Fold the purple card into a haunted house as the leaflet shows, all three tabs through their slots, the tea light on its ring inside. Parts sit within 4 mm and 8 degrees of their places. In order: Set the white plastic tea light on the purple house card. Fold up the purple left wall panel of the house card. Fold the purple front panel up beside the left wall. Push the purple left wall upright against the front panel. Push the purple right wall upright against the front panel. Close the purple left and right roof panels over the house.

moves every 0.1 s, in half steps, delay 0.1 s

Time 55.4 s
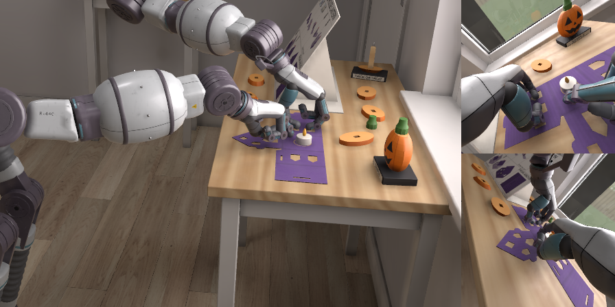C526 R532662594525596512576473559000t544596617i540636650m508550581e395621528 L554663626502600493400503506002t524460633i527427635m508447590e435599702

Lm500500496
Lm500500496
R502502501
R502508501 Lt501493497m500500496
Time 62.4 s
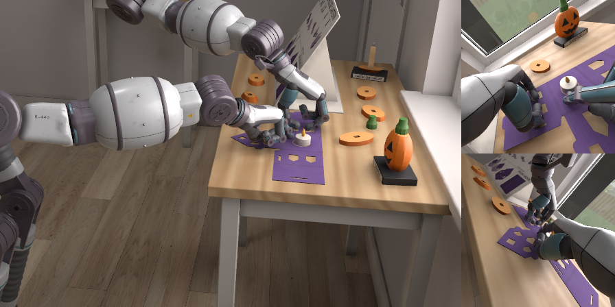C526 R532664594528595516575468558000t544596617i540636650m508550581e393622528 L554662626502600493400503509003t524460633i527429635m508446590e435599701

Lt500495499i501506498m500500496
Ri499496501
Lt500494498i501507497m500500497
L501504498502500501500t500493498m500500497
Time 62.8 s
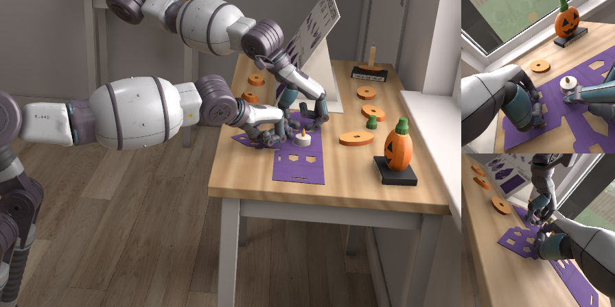C526 R532664594528595516575468558000t544596617i540636650m508550581e393622528 L554662626502600493400503509002t524460633i527429636m508446586e435599701

L501502498504500499500
L501496496509500499500t501492497i502508496m500499497
Ri500496502 L500490494513500498500
L500486492517500499500t501494498i501506497m500499498
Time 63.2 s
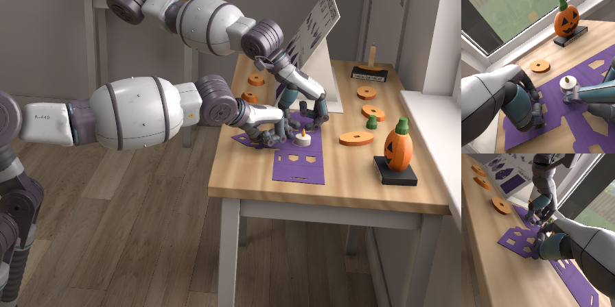C526 R532664594528595516575468558000t544596617i540636649m508550581e393622528 L554662626503600496400503509002t524460634i527429636m508446583e436599701

L499484489519500500500
L500480485520500498500t501493497i501507496
L499482483521502498500
L498484480521502498500t501496498i501505497m500500501
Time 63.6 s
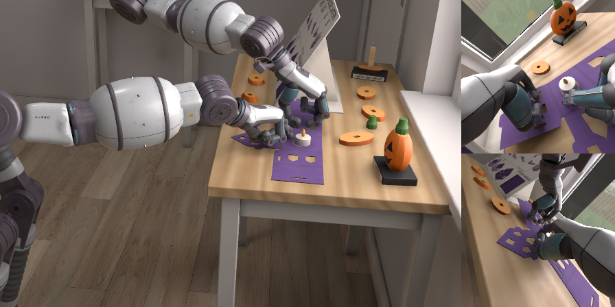C526 R532664594528595516575468558000t544596617i540636650m508550581e393622528 L554659625504599510400503509002t524460634i527429636m508445581e439598697

L498486479521500498500
L498488479519500500500t501495497i501506496
L498492479519500500500t501494497i501508496
L498494480515500498500
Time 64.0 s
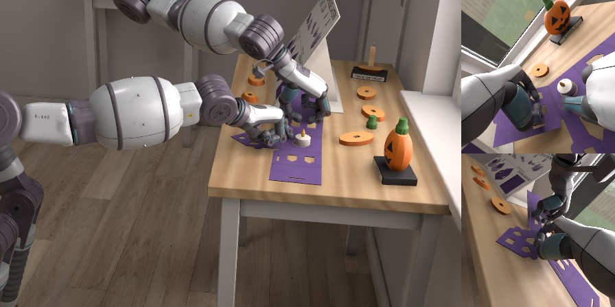C526 R532664594528595516575468558000t544596617i540635650m508550581e393622528 L554655622505597525401503510002t524459633i527428636m508445582e442596692

Ri500498501 L497496482513500500500
Ri501498500 L498500487508502500500t502493497i502509495m500500498
L497502489506502500500i502508495
Ri501499500 Lt501497499i501503498m500500499
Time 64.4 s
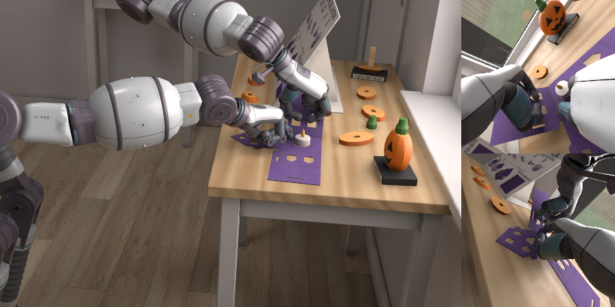C526 R532664593528594516575468558000t544596617i539635650m508550581e393622528 L554653620506594533401503510002t523459633i527428637m508445581e444595687

Lt500501500i499500500m500500501
Ri501498501 Li500499500
Ri501498501 Lt500502500i500499500
Ri501498501 Lt500502500
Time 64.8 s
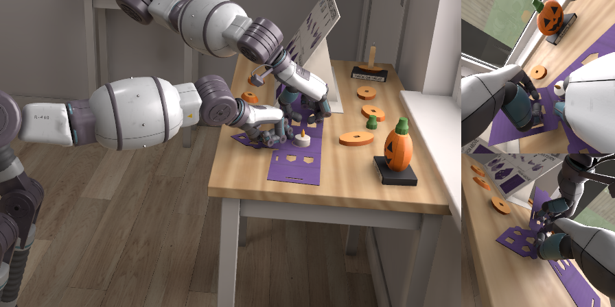C526 R532664593528595516575468558000t544596617i540636649m508550581e393622528 L554654619506594535401503511003t523460633i526427637m508445581e445595687

L502500501t500503500i499496499m500501504
Lt501506500i499493499m500500507
Ri501498501 Li499493499m500501509
Lt501503500m500500507
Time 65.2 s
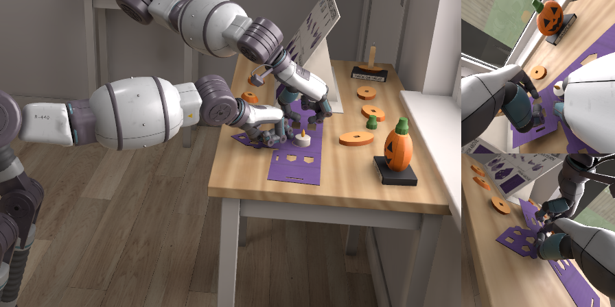C526 R532664593528595516575468558000t544596617i540636649m508550581e393622528 L554654619506594535401503511008t523463633i526423636m508446585e445595687

Lt500499500
R501504503 L500498500t500499500m500500502
R503498503 L500494500496500501500
R505490504 L501486503487500502500m500500501e498496518
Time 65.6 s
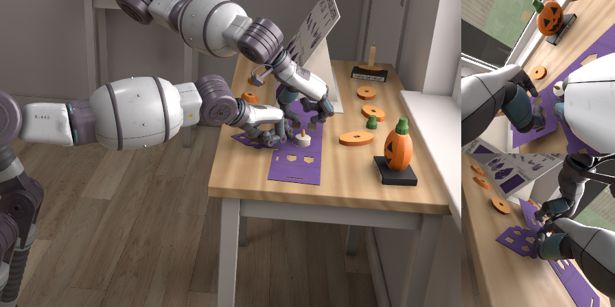C526 R532664593528595516575468558000t544596617i540636650m508550581e393622528 L554653619506594535401503511012t524465633i526419636m508446592e445595687

R505484506 L501482504479500502500e493496529
R496480499497502501500 L498482508479502500500
R483480488499504504500i499501499 L493490510485506500500
R474476475498510506500i499502499 L485492514485514500500
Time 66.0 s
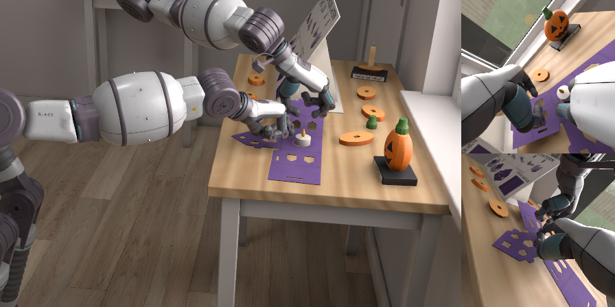C526 R533661594527595515576469558000t544596617i541634650m508550581e394621528 L554650619506597523401503511012t524465633i526419636m508446592e443595692

R474466463498518508500 L482486517482520498500
R480466458498524512500 L478486518482524497500
R490474457497528516500 L472494514483528495500
R504480466497530516500 L472500508486530491500
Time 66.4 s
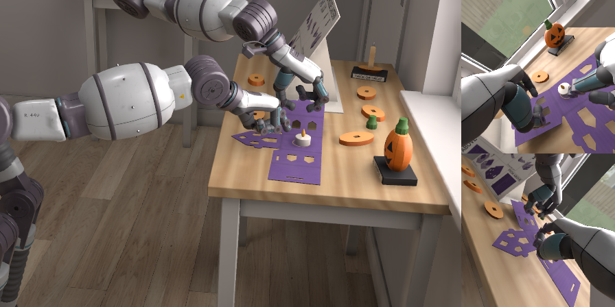C526 R527654587523597511584474548000t544596617i540636649m508550581e388623528 L550647622509599511403507523012t524465633i526419636m508446592e438595704

R516488476498532514500e518502529 L471506506490530493500
R531492489500532513500e536494520 L470506503492532493500
R540496498500532513500e548484513 L470506503492532493500
R545496504500532513500e557480513 L470506503490532493500
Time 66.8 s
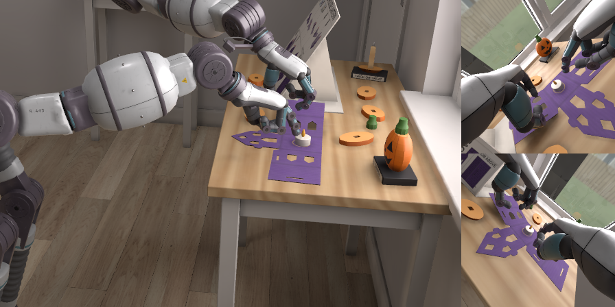C526 R530651581515599507595484528000t544596617i540636649m508550581e392624532 L544647623517599501411515544012t524465633i526419636m508446592e432594716

R545498504500530513500e558478514 L470506503490532493500
R547498502501530511500e561474513 L470508503492532493500
R549496503501530511500e562470511 L472506502492530493500
R541496502501526509500e554472508 L479504502493524496500
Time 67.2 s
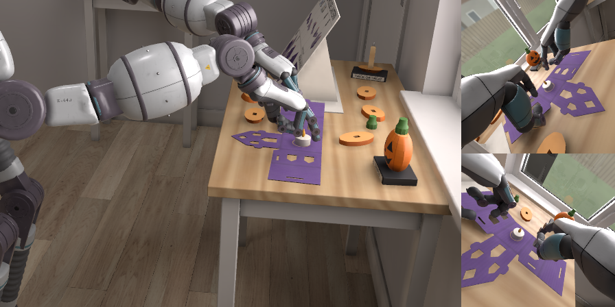C526 R540651581507600505600493505000t544596617i540636649m508550581e404619535 L538648623521597490425523562012t524465633i526419636m508446592e428590726

R527500502500518506500e537480507 L485506502494518498500
R514498502501510504500e520490504 L492502500496510499500
R506498502500504500500e508496500
hold
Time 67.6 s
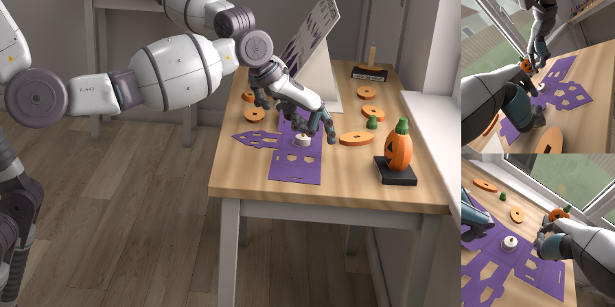C526 R546650582502600506600499491000t544596617i540636649m508550581e414614537 L535649623523596484435527571012t524465633i526419636m508446592e429585732

hold
hold
hold
hold
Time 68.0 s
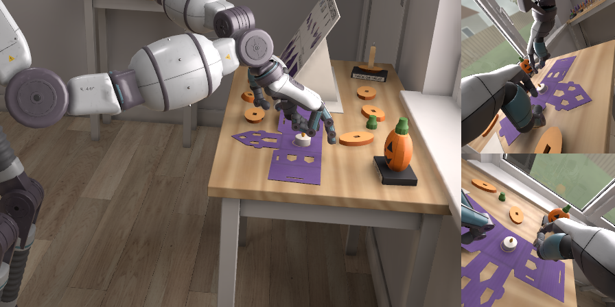C526 R546650582502600505600498490000t544596617i540636649m508550581e413614536 L535649623522596483435527571012t524465633i526419636m508446592e429585732

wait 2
R500502500t500499501
Rt499486515i495499501m500501501
Rt494456533i489497503m501502505 L499502502
Rt488425537i488495503m501501507
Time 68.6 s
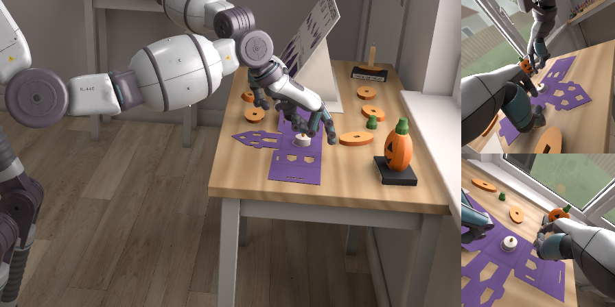C526 R546650582502600505600498490000t544594620i539636650m508550581e413614536 L535649623522596483435527571012t524465633i526419636m508446592e429585732

Rt483416523i487493502m501503510
Rt483430504m500503508
Rt488458495i495500499
hold
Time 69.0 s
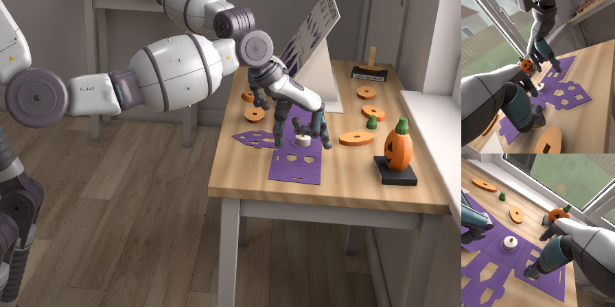C526 R546650582502600505600498490062t528507656i524626654m509553591e413614536 L534649623522596483435527571012t524465633i526419636m508446592e429585732

Rt497492498
R500502500t499505501i499499500
R501512498503504499500t499510501i499495500e499496489
R501522496503508499500t500514501i500492500e501494477
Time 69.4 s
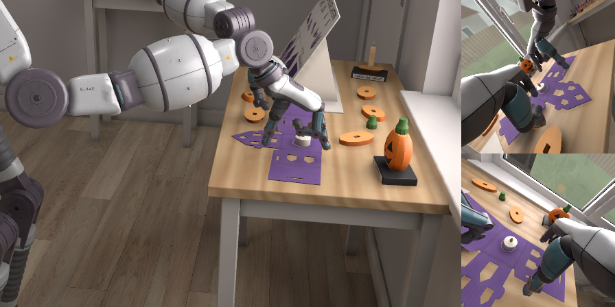C526 R546650582502600505600498490081t522488652i522623655m508554593e413614536 L534649623522596483435527571012t524465633i526419636m508446592e429585732

R502518494503508499500t500512500i500493499e502496482
Rt500511500i500495498
Rt500511500i500495499
Rt500510497i500493500 L500498500
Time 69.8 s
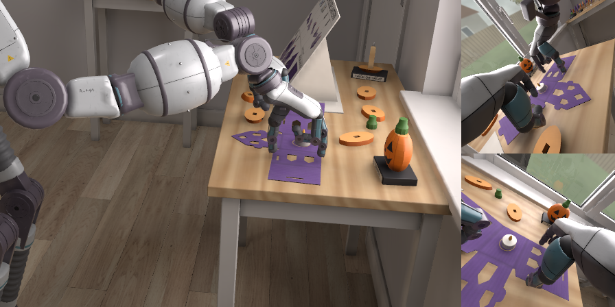C526 R546654581504600507599498486059t522504653i522612655m508554593e413613533 L534649623522596483435527571012t524465633i526419636m508446592e429585732

Rt501511490i500491496
Rt502511484i500489490
Rt502509483i501490485
R500498500t502507489i503491485
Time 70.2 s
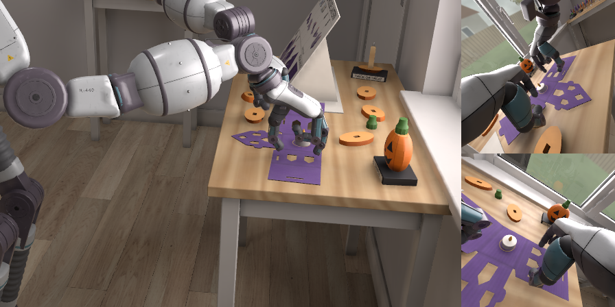C526 R546653581504600507599497486038t523519644i522601651m508554593e413613533 L534649623522596483435527571012t524465633i526419636m508446592e429585732

Rt501507495i503491490
Rt500509498i502491495
Rt499511500i501490499
Rt500506500i501494500
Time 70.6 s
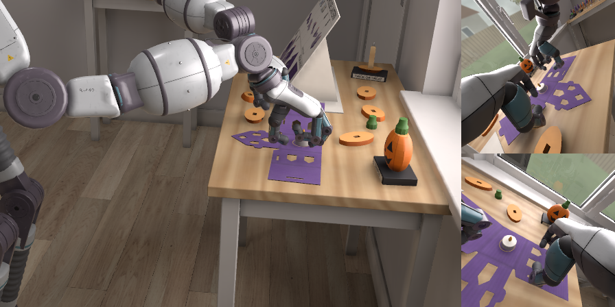C526 R546653581504600507599497486023t524528633i525589635m508554593e413613533 L534649623522596483435527571012t524465633i526419636m508446592e429585732

Rt500503500i500495500
Rt500503500i500495500 Lt509494503i500496502m500500504
Rt500496499i500497499m500500499 Lt539477501i499464510m499492531
Rt500497499i500497499m500500497 Lt557455489i501429502m497446561
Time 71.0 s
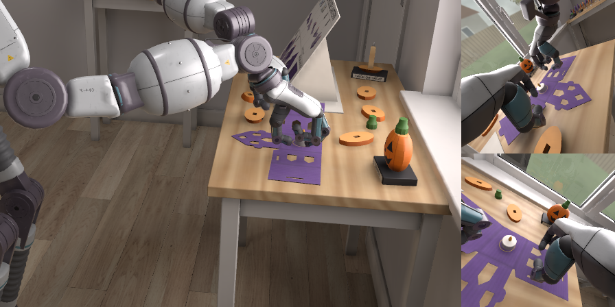C526 R546653581504600507599497486012t524535634i526581635m508554593e413613533 L534649623522596483435527571012t526464634i526418636m508446593e429585732

Rt500498499i500497499m500499496 Lt551437471i509418485m498391546
Rm500500496 Lt520431458i507446480m504381508
Rm500500496 Lt494447465i510476484m498414473
Rt500501500i500499500 Lt491472479i506489490m499474485
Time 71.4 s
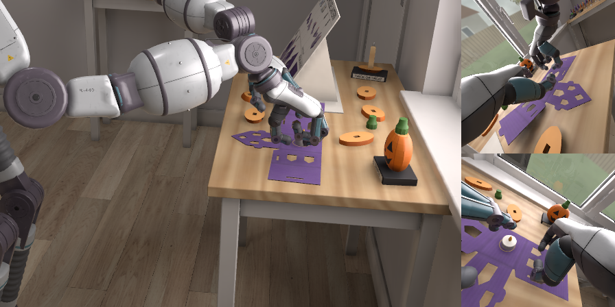C526 R546653581504600507599497486012t524533633i526577634m508554589e413613533 L534649623522596483435527571041t590403611i531334630m507349652e429585732

Lt491491495i505496497m497499499
Rt500501500m500500499 Lt495507510i504508508m499552524
Rt500501500 Lt487517520i503528522m500610502
Lt477524522i503530522m501620455
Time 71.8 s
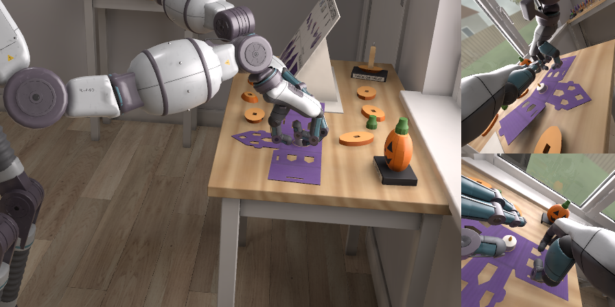C526 R546653581504600507599497486010t524534633i526576634m508554586e413613533 L534649623522596483435527571026t577376595i538327625m506331643e429585732

Rt500501500 Lt473519515m501578426
Lt479513506i501512506m501525442
Lt489506501i499509504
Lt495504501i499507503m500500493
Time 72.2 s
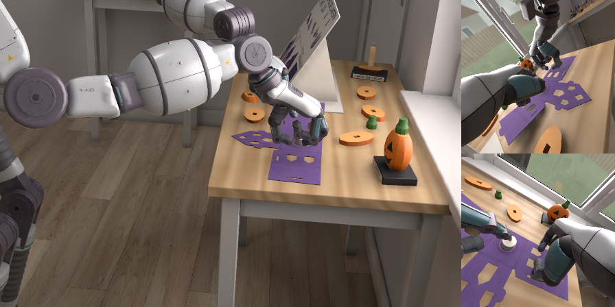C526 R546653581504600507599497486009t524536633i526576634m508554586e413613533 L534649623522596483435527571000t549400617i541357647m507450587e429585732

Rt500502501i500502501m500500507 L500502500t499503502
R504510499 L502516488500502500500t500502501
R511524497 L502536473500506500500
R511532497 L502550467500506500500t500501499
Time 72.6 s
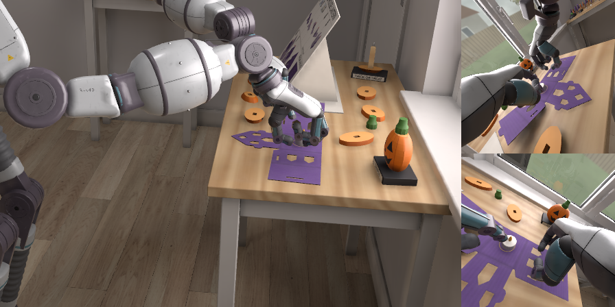C526 R547654581504600507599497486008t524537633i526578635m508554591e414613533 L535650622522596483435527571000t545404618i540364650m507450580e429586731

R509530499e507494492 L505552472501506498500
R504522499499500497500e508490481 L503542484
R501514498e507490479 L499528496
L497514501
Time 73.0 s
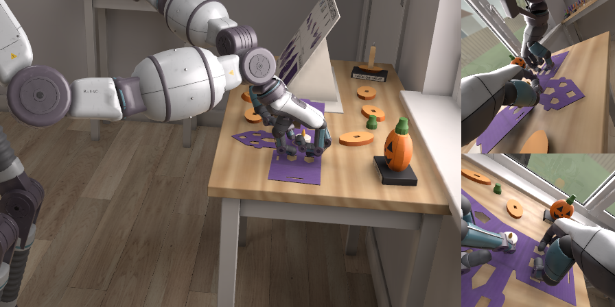C526 R549660580504600506599497486008t524538634i527578635m508554593e415612532 L535660616522596483438528574000t545405617i540364650m507450580e431589725

L499506502
hold
hold
hold
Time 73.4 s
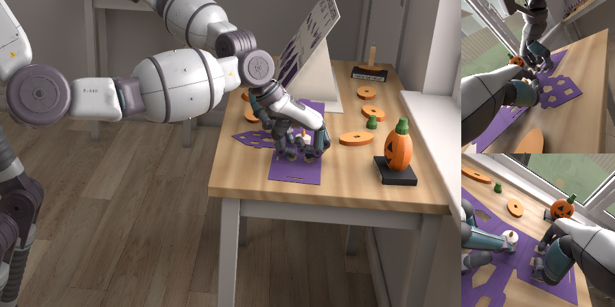C526 R548661580504600506599496486008t524538634i527578635m508554593e415611531 L535662616522596483438528574000t545405617i540364650m507450580e431589724

hold
R500500500
L500498500
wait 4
R500502500
R500504500
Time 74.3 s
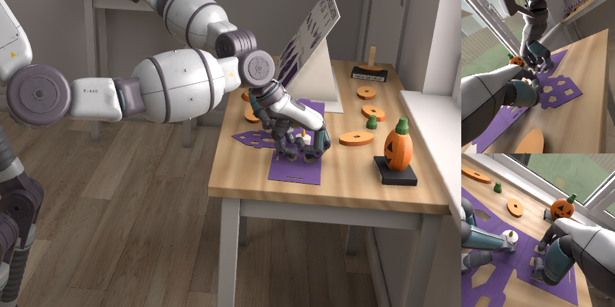C526 R548661580504600506599497486008t524538634i527578635m508554593e415611531 L535662616522596483438528574000t545405617i540364650m507450580e431589724

R500506500
hold
R500504500
Rt500502500i500497500
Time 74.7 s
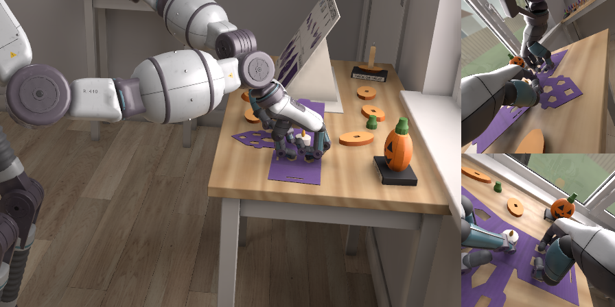C526 R548662580504600506599497486008t524538633i527578635m508554593e415612531 L535662616522596483438528574000t545405617i540364650m507450580e431589724

R502504501t500505500i500495500
hold
Ri500495500
R500504500t500498500i500499500
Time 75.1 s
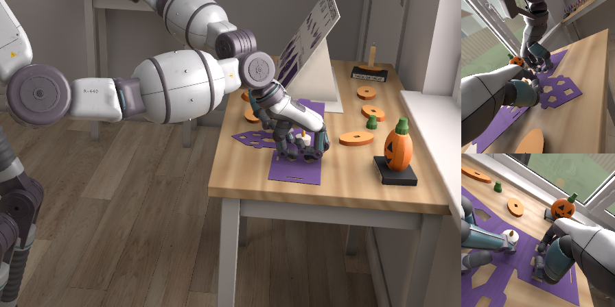C526 R549662581504600506599497486002t524541633i527574636m508554593e415611531 L535662616522596483438528574000t545405617i540364650m507450580e431589724

Rt500500499i500497499m500500499
Rt501504498i501495497m500500496
Rt501506497i501493496
Ri501494497m500500496
Rt501507498i501492497m500500496
Rm500500496
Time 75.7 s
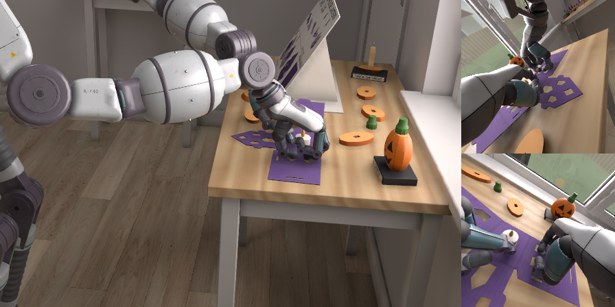C526 R549662581504600506599496486003t524541632i527574635m508554589e415612531 L535662616522596483438528574000t545405617i540364650m507450580e431589724

Rm500500496 L500500500
hold
R498504499m500500496 L498500499
R496502499 L494500500
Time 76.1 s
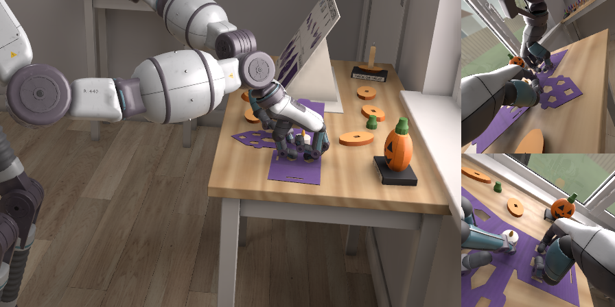C526 R549662581504600506599496486003t524541633i527573636m509554584e415611531 L535662616522596483438528574000t545405617i540364650m507450580e431589724

R491500501t501507497m500500496 L487500502
R480500502 L478500504499500502500
R472500504m500501498 L472500504
R468500503 L468500503
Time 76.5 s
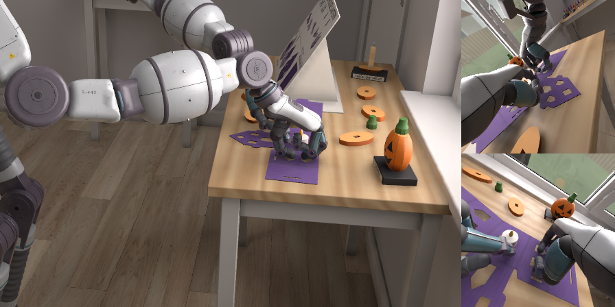C526 R547662581504600506599497486003t524541633i527573636m509554580e414612531 L532662617522596482438527574000t545405617i540364650m507450580e429590726

R470500503 L470502503e485498516
R476500503 L480500504e491496514
R484500503 L491502503e494498506
L492514500e496504501
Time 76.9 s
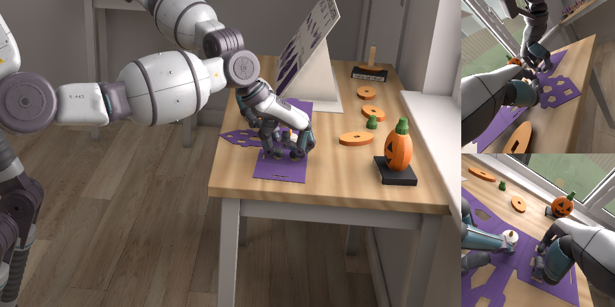C526 R540661581505600506599496486003t524541633i527573636m509555579e409615529 L526662618522596482438528574000t545405617i540364650m507450580e426590729

L497514501e499504497
L497518503e499504497
L497514501e498502499
R500498500497500501500 L497512501e499502497
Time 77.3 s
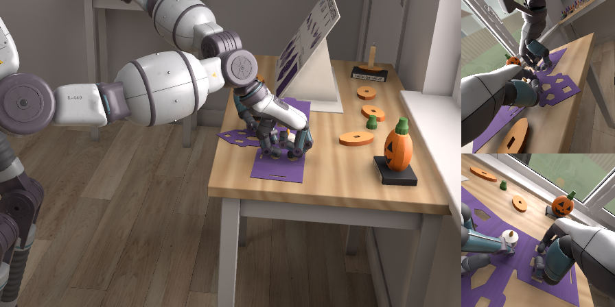C526 R540662582504600506599496486003t524541633i527573636m509555579e408615529 L525664618522596482438528574000t545405617i540363649m507450580e425591729

R499496502493500502500 Le499502497
R501492504489500503500 Li500504501
R502488507485500502500 Li500504502
R503484509482500503500 Li500505502
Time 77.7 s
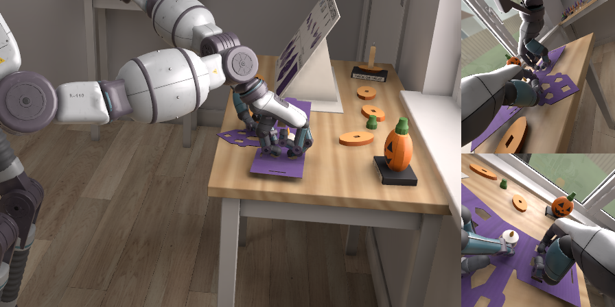C526 R539661582503600502599497486003t524541633i527573636m509555579e410614530 L525665618522596481438529573000t545405617i540361648m507450580e424591729

R502482513480500502500
R502482515480498502500 Li501506502
R502482515480498504500
R503484518480500504500
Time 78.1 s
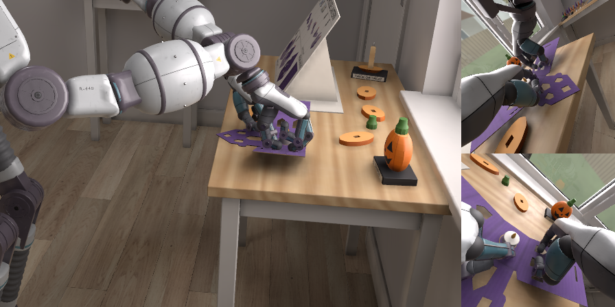C526 R540657583502599488599497487003t524541633i527573636m509555579e414613533 L525665618522596481438529573000t545405617i540362649m507450580e424591729

R504486520480500502500 Li501505502
R504490520480500502500 L498510499503502503500i501505502
R502492520482500503500
R501496517487500502500 Li501506502
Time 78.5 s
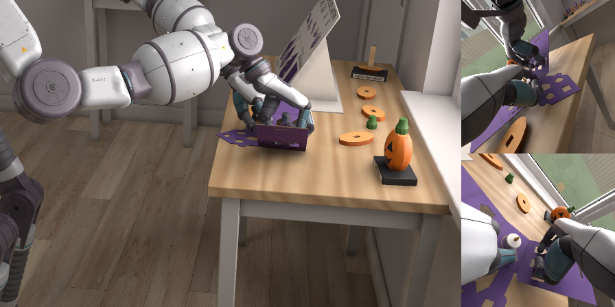C526 R540654585500597474599497487003t524541633i527573636m509555579e419610537 L525665618522595480438529573000t545405617i540363649m507450580e424591729

R503496511489500501500t501506498i501495498m500501500
R503496505491500501500
R501498503t500502500 Li501507503
R501500503t499497501i499504501m500499505
